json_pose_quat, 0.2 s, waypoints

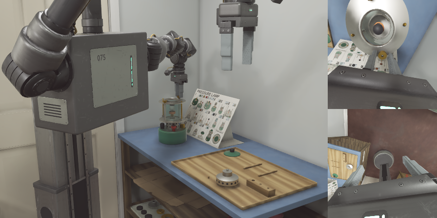R 555 -103 555, 0 0 -100, 0 -100 0, 110. L -136 865 248, 0 0 -100, -86 52 0, 32. Base. Camera 832 -853 639, -51 83 -23, 85 52 -2
{"right": {"position": [0.555, -0.103, 0.555], "rotation": [0.001, -1.000, 0.001, 0.001], "gripper": 0.110}, "left": {"position": [-0.136, 0.865, 0.248], "rotation": [0.002, -0.492, 0.871, 0.001], "gripper": 0.032}, "base": [0.000, 0.000, 0.000]}

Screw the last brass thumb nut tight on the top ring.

{"right": {"position": [0.555, -0.102, 0.554]}, "left": {"position": [-0.136, 0.866, 0.248], "rotation": [0.001, -0.527, 0.850, 0.001], "gripper": 0.028}}
